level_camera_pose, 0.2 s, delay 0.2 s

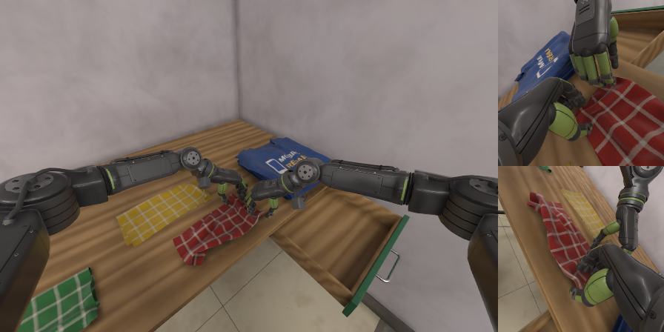R 35 485 409, -10 99 3, -96 -10 25, 35, tips 15 22 124, 21 71 125, 4 72 125, -13 72 121, -28 74 109. L -50 485 471, 13 99 -4, -89 10 -44, 39, tips 15 -20 124, 21 -73 125, 4 -73 125, -13 -74 122, -28 -75 110. Base. Head 0 36. Camera 1299, 0 59 81, 100 0 0
R509621352490599503404490525035t500500500i500500500m500500500r500500500l500500500 L488621368513599496411510456039t500500500i500500500m500500500r500500500l500500500 B500500500 E500500

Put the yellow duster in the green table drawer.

R509613352490599503404490525035m500501500 L488613368513599496411510456039i500499500m500499500 E500501
